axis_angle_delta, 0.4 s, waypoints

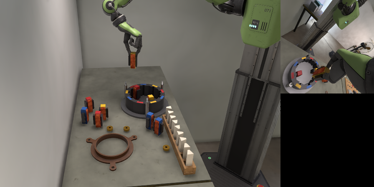R 475 -408 282, 18 15 -97, -60 80 1, 6, tips 15 34 124, 15 64 125, 7 45 62, -10 43 56. Base. Camera 1272 397 725, -63 -59 -50, -69 72 2

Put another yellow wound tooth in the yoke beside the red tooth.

position: 0.0 0.0 -9.1; rotation: -0.84 -0.31 -0.44 0.2; gripper: 0.0; thumb: 0.5 3.8 -2.0; index: 0.7 -3.6 -2.0; middle: 0.0 0.0 0.0; ring: 0.0 0.0 0.0
base: 0.0 0.0 0.0
